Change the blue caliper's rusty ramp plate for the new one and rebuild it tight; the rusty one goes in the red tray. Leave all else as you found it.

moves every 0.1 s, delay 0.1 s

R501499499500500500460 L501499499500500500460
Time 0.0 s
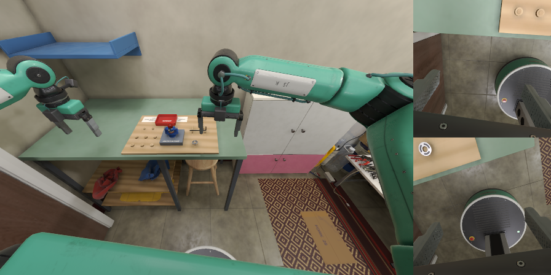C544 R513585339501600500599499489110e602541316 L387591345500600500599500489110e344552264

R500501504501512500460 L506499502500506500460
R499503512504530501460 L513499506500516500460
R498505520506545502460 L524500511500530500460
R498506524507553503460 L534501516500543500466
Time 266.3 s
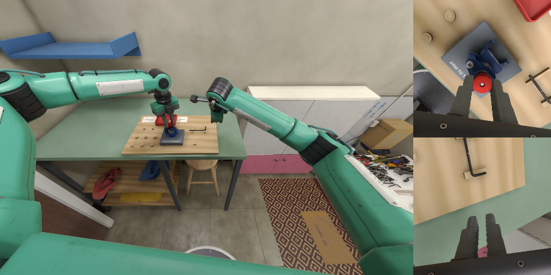C544 R511602384499587549498451587011e592584319 L456611382500600500588500547024e387542322

L501499499500562500500
L501499499500562500500e501506502
L501499499500562500500
L501499499501563500500e502503502
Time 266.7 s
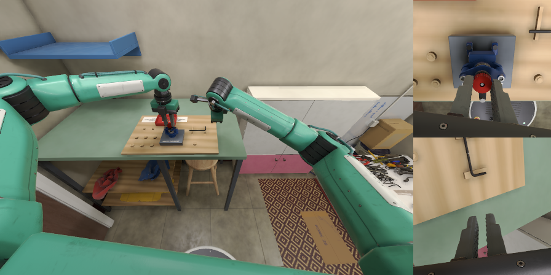C544 R512602384499587549498451587011e592584319 L456611382500600500592500461024e386544322

L501499499501563500500
L501499499500563500500
L501499499500562500500e502504502
L501499499500562500500
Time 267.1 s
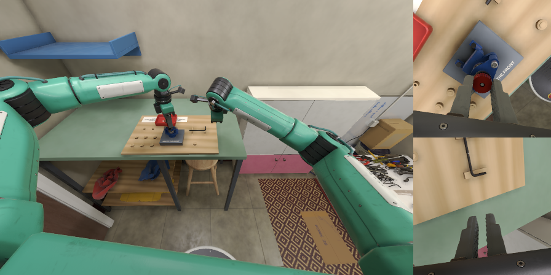C544 R512602384499587549498451587011e592584319 L456611382500600500527500404024e386545322

L501499499500563500500
L501499499500563500500e502504502
L502499499500562500500
L502499498500562500500
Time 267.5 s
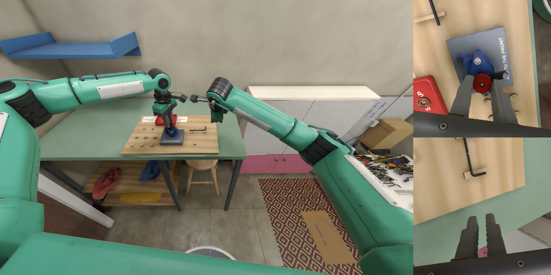C544 R512602384499587549498451587011e592584319 L456611382500600500442500419024e386547322

L501499498500563500500e502504502
L501499498500563500500
L501499498500562500500
L501499498500562500500e502504502
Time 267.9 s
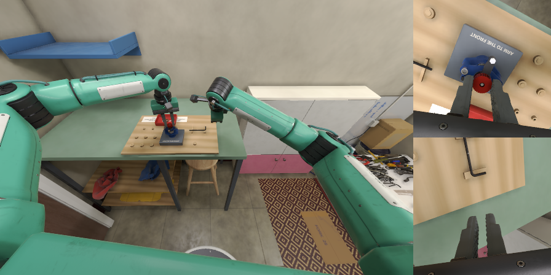C544 R512602384499587549498451587011e592584319 L456611382500600500400500495024e385549322

L501499498500558500500
L501499498500538500500
hold
hold
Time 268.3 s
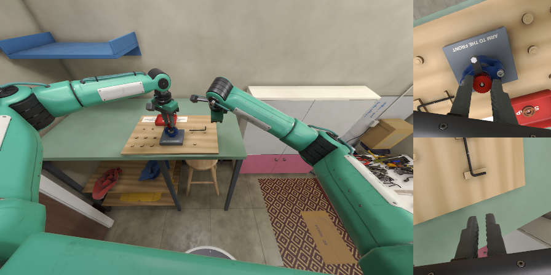C544 R512602384499587549498451587011e592584319 L456611382500600500413500549024e385549322

L501499498500500500500
L501499498500496500510
L501499498500475500508
L501499498500452500500e502497501
L500499499500440500500
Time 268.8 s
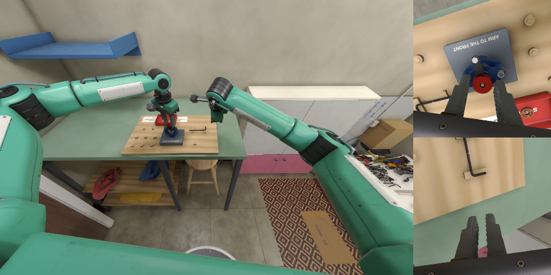C544 R511602384499587549498451587011e592584319 L457611382500600500404500527032e385549322

L501499500500438500500e504496502
L501499499500437500500
L501498499500437500500e504496502
L500498498500437500500
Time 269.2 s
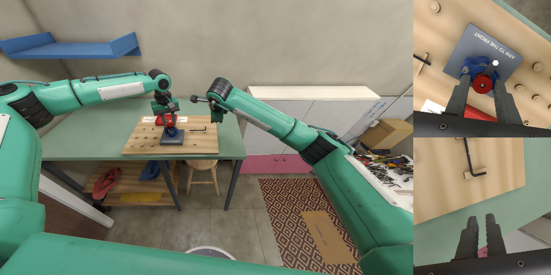C544 R511602384499587549498451587011e592584319 L457611382500600500418500442032e385547322

L501498499500437500500
L501499499500437500500e504496502
L501499499500438500500
L501499499500438500500
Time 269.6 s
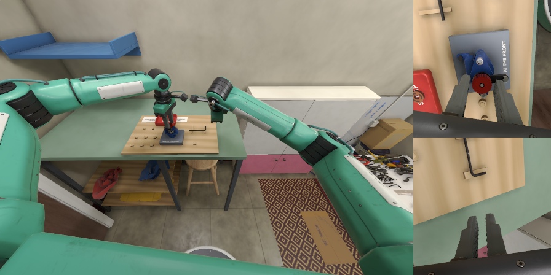C544 R511602384499587549498451587011e592584319 L456611382500600500495500400032e386546322

L501499499500438500500e502498501
L500499499500437500500
L501498499500437500500e503495501
L501499498500438500500
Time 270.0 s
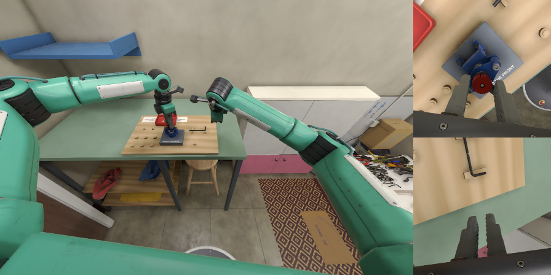C544 R511602384499587549498451587011e592584319 L456611382500600500575500433032e386545322

L501499499500438500500e504494501
L501499499500437500500
L501498499500437500500e504493501
L501499498500438500500
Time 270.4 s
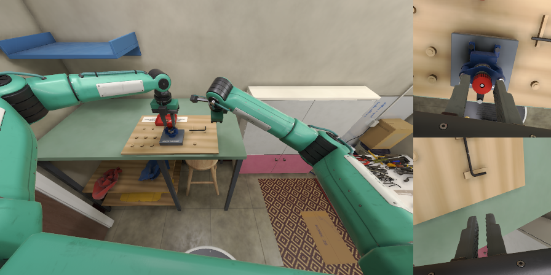C544 R511602384499587549498451587011e592584319 L456611382500600500598500517032e387541322

L501499498500438500500
L501499499500437500500e503496501
L501498499500437500500
L501498499500437500500e504494501
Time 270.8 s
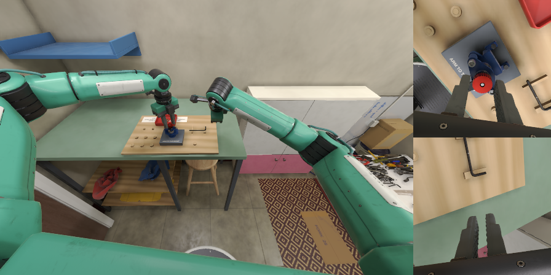C544 R511602384499587549498451587011e592584319 L456611382500600500548500588032e387540321

L501499498500442500500
L500499499501463500500
L500499499501485500500
hold
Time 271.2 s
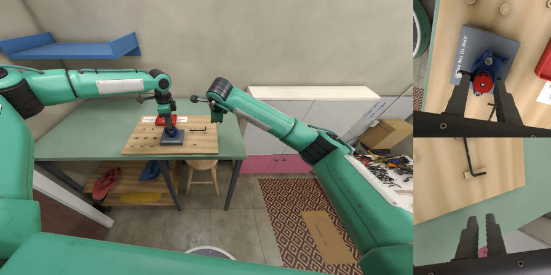C544 R511602384499587549498451587011e592584319 L456611382500600500483500599032e387538321

hold
L501499499500525500487e503501502
L501499499500550500500
L501499499500562501500
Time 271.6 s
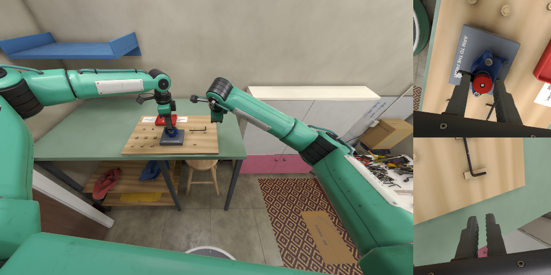C544 R511602384499587549498451587011e592584319 L456611382500600500505500600024e387539321

L501499499500563500500e501508503
L501499499500563500493
L501499499500563500504e501505502
L501499499500562500500
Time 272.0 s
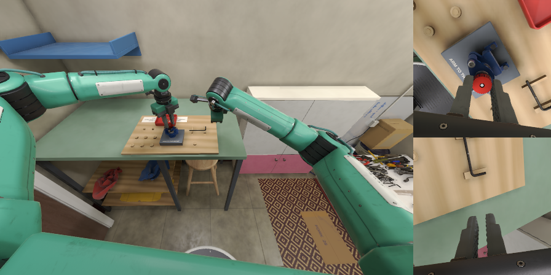C544 R511602384499587549498451587011e592584319 L456611382500600500582500558024e387542321

L501499499500562500500
L501499499500563500500e501507502
L501499499501562500500
L501499499501562500500e502503502
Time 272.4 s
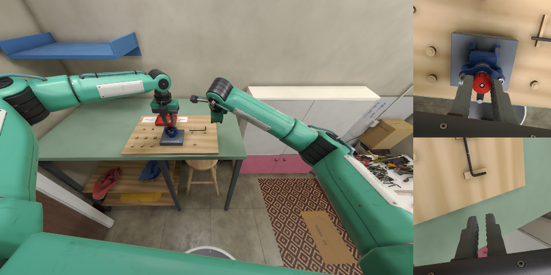C544 R511602384499587549498451587011e592584319 L456611382500600500596500472024e386544322

L501499499500562500500
L501499499500563501500
L501499499500563500500e502505502
L501499499500563500500
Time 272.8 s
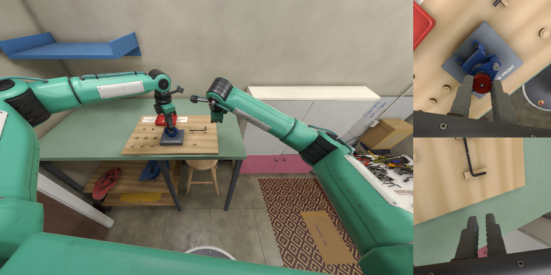C544 R512602384499587549498451587011e592584319 L456611382500600500539500408024e386546322

L501499499500563500500e502504502
L501499499501562500500
L501499499501562500500e502503502
L501499499500562500500
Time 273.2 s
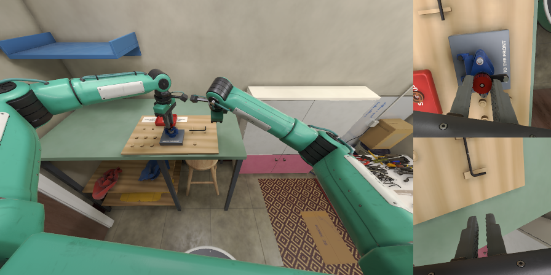C544 R511602384499587549498451587011e592584319 L456611382500600500452500412024e386547322

L501499499500563500500
L501499499500563500500e501503501
L501499499501563500500
L501499499501562500500
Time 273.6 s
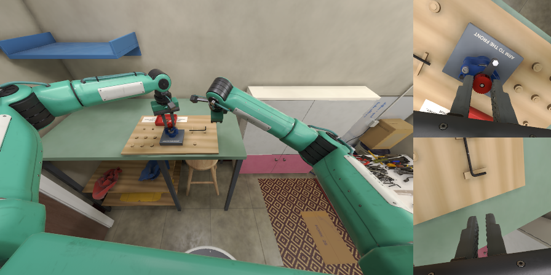C544 R511602384499587549498451587011e592584319 L456611382500600500401500483024e386549322

L501499499500558500500e502505502
L501499499500537500500
L501499499500515500500
hold
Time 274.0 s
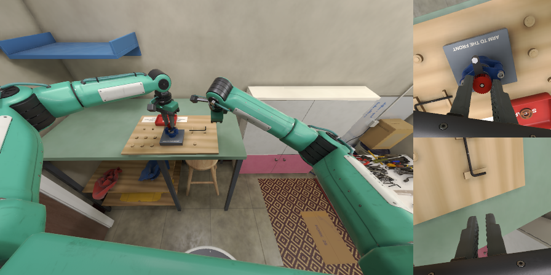C544 R512602384499587549498451587011e592584319 L456611382500600500412500547024e385550322

hold
L501499499500475500510
L501499499500450500508e502498501
L501499499500438500500
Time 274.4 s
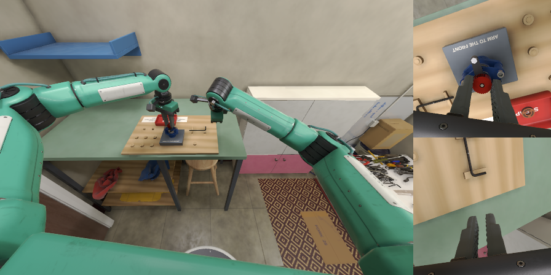C544 R512602384499587549498451587011e592584319 L456611382500600500404500527034e385549322

L501498499500438500500e504496502
L501499498500438500500
L501498499500437500500e503495501
L500499499500437500500
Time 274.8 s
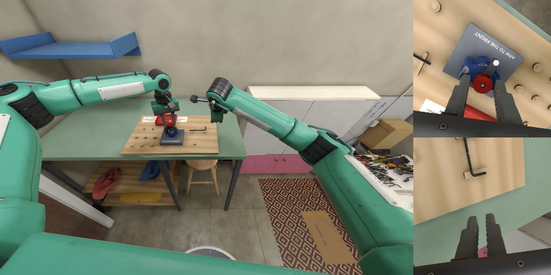C544 R511602384499587549498451587011e592584319 L457611382500600500419500442032e386547322

L501498499500438500500
L501499498500438500500e502498501
L501499499500437500500
L501499499500437500500e504495502
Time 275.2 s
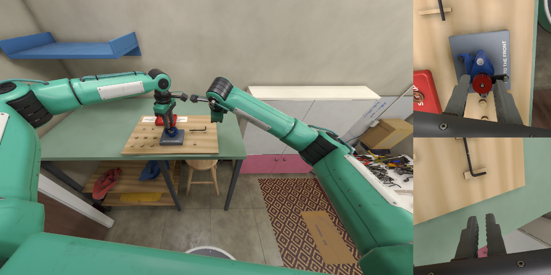C544 R511602384499587549498451587011e592584319 L456611382500600500495500400032e386546322

L501499499500438500500
L501498499500438500500
L500499498500438500500e503496501
L500499498500437500500
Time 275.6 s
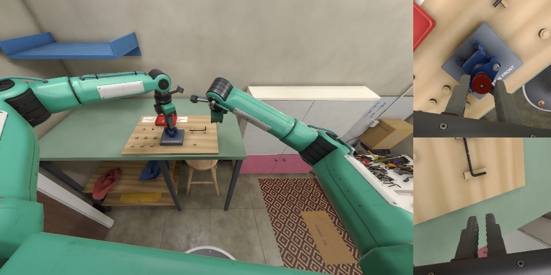C544 R511602384499587549498451587011e592584319 L457611382500600500575500434032e386545322

L501498499500437500500e504496502
L501499499500437500500
L501499499500437500500e505494502
L501499499500437500500
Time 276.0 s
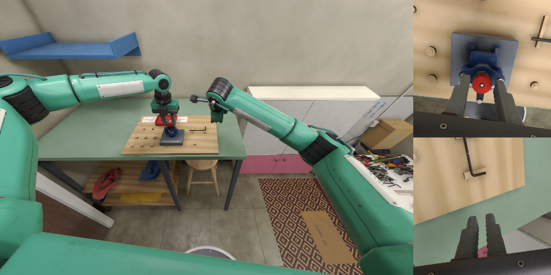C544 R511602384499587549498451587011e592584319 L456611382500600500598500518032e387543322

L501498499500438500500e504494501
L501499498500438500500
L501498499500438500500e503496501
L501499499500437500500
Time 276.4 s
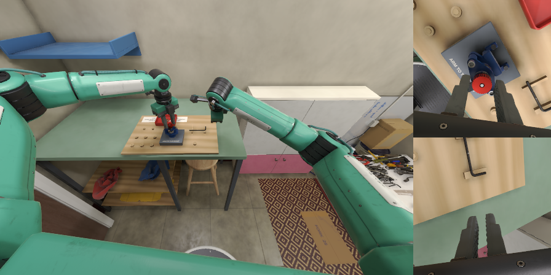C544 R511602384499587549498451587011e592584319 L456611382500600500547500588032e387540322

L501499499501442500500e504494501
L501499498501462500500
L500498498500485500500
L500499499
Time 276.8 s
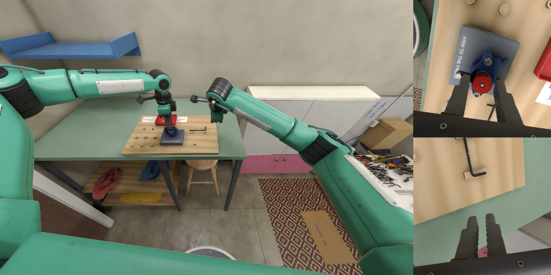C544 R511602384499587549498451587011e592584319 L457611382500600500483500598032e388538321

L500499500500500500500
L501499499500504500487
L501499499500525500500
L501499499500548500500e501505502
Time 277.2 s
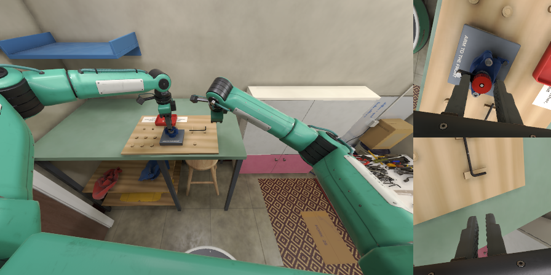C544 R511602384499587549498451587011e592584319 L456611382500600500487500599025e387539321

L501499499501560500500
L501499499501562500500e501505502
L501499499500562500493
L501499499500563500504
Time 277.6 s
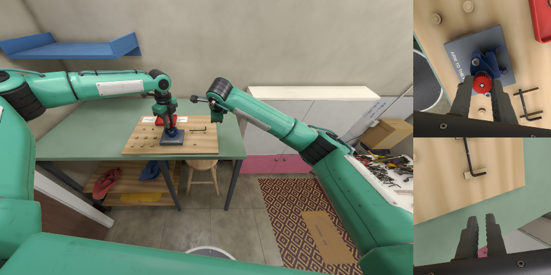C544 R511602384499587549498451587011e592584319 L456611382500600500566500575024e387541321

L501499499500563500500e501506502
L501499499500563500500
L501499499500562500500
L501499499500562500500e501506502
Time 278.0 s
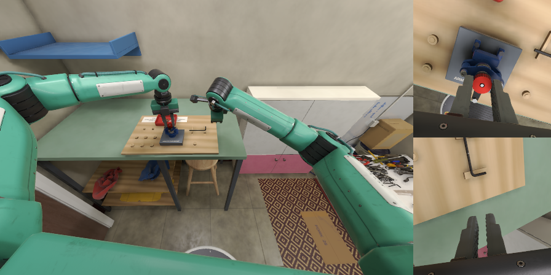C544 R511602384499587549498451587011e592584319 L456611382500600500600500495024e386544322

L501499499501562500500
L501499499501563500500e502504502
L501499499500563500500
L501499499500562501500e502505502
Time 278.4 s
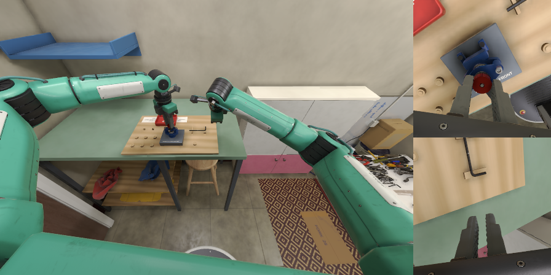C544 R512602384499587549498451587011e592584319 L456611382500600500558500419024e386545322

L501499499500562500500
L501499499500562500500e502504502
L501499499500563500500
L501499499501563500500e502503502
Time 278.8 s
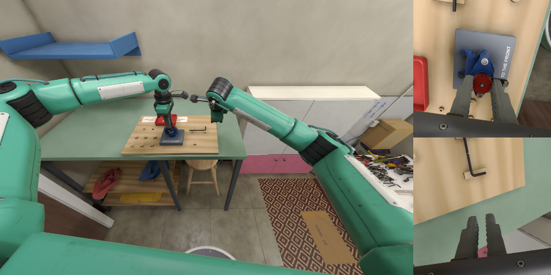C544 R512602384499587549498451587011e592584319 L456611382500600500474500404024e386547322

L501499499500562500500
L501499499500562500500
L501499499500562500500e501503501
L501499499500563500500
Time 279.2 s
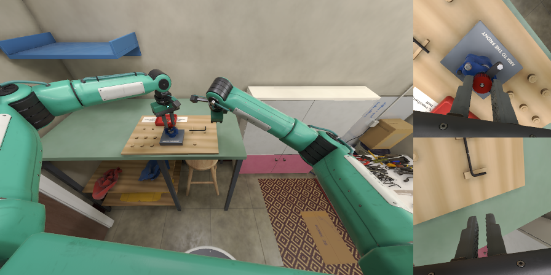C544 R511602384499587549498451587011e592584319 L456611382500600500408500460024e386549322

L501499499500563500500
L501499499500558500500e501504501
L501499499500537500500
L501499499500515500500
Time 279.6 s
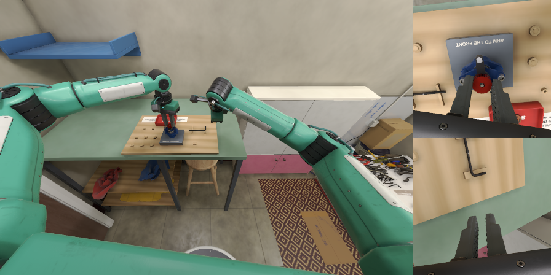C544 R512602384499587549498451587011e592584319 L456611382500600500409500542024e386549322

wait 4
L501500499
hold
hold
L501500499500475499510
